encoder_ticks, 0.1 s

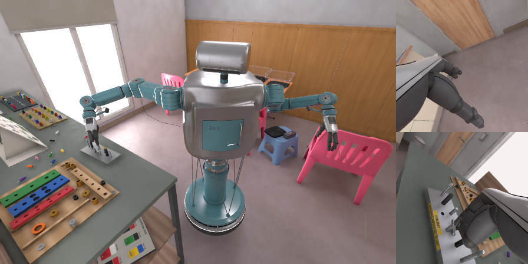R joints 107 142 -102 78 140 -76 -91, 111 -654 60, 24 6 -97, 93 25 25, 0, tips 21 44 80, 17 48 125, 6 44 74. L joints -42 19 88 124 90 -88 -37, 145 540 51, 0 0 -100, -100 0 0, 96, tips 15 12 123, 21 -106 124, 4 -106 125. Torso joints 218. Base. Camera 951 -137 676, -83 2 -56, 3 100 -1
3268,3666,889,2931,3646,1188,1017,0,21,44,80,17,48,125,6,44,74,1568,2260,3052,3460,3069,1051,1623,96,15,12,123,21,-106,124,4,-106,125,218,0,0,2048

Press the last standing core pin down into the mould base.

3229,3660,919,2952,3635,1197,1048,0,21,45,80,17,48,125,6,44,74,1568,2260,3051,3459,3069,1052,1623,96,15,12,123,21,-106,124,4,-106,125,218,0,0,2048
